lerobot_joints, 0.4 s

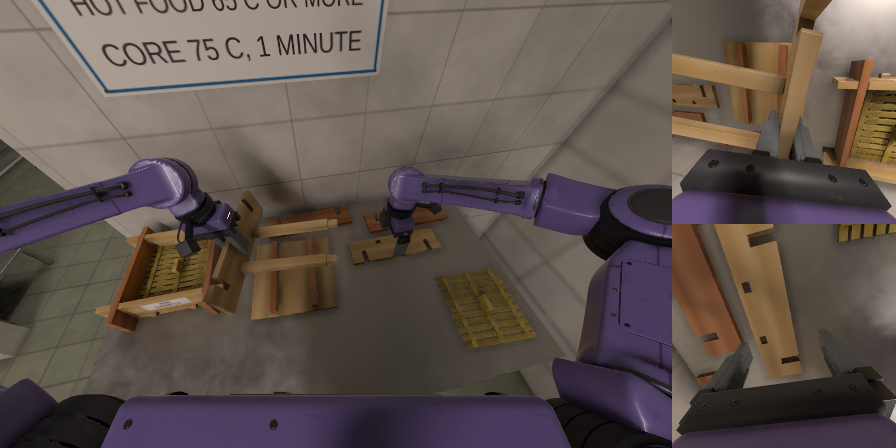R joints 107 38 61 100 -55 -87 -19, 506 -167 945, 0 -4 -100, -98 -18 1, 94. L joints 143 68 41 124 -40 -84 69, 412 231 1042, 0 -26 -97, 0 97 -26, 18. Torso joints 784. Base. Head 0 52. Camera 126 0 1494, 62 0 -78, 0 -100 0
{"right_j1.pos": 107.3, "right_j2.pos": 38.5, "right_j3.pos": 61.4, "right_j4.pos": 100.0, "right_j5.pos": -55.1, "right_j6.pos": -86.6, "right_j7.pos": -18.8, "right_grip.pos": 100, "left_j1.pos": 142.7, "left_j2.pos": 68.1, "left_j3.pos": 40.7, "left_j4.pos": 124.3, "left_j5.pos": -40.3, "left_j6.pos": -83.7, "left_j7.pos": 68.9, "left_grip.pos": 19, "t1.pos": 784.3, "forward.pos": 0.0, "left.pos": 0.0, "turn_left.pos": 0.0, "pan.pos": 0.1, "tilt.pos": 51.7}

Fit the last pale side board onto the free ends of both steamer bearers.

{"right_j1.pos": 98.7, "right_j2.pos": 39.8, "right_j3.pos": 62.8, "right_j4.pos": 92.4, "right_j5.pos": -61.0, "right_j6.pos": -80.7, "right_j7.pos": -29.7, "right_grip.pos": 100, "left_j1.pos": 142.9, "left_j2.pos": 68.5, "left_j3.pos": 40.7, "left_j4.pos": 124.4, "left_j5.pos": -40.2, "left_j6.pos": -83.9, "left_j7.pos": 68.8, "left_grip.pos": 0, "t1.pos": 784.2, "forward.pos": 0.3, "left.pos": 0.0, "turn_left.pos": 0.0, "pan.pos": 0.0, "tilt.pos": 51.7}
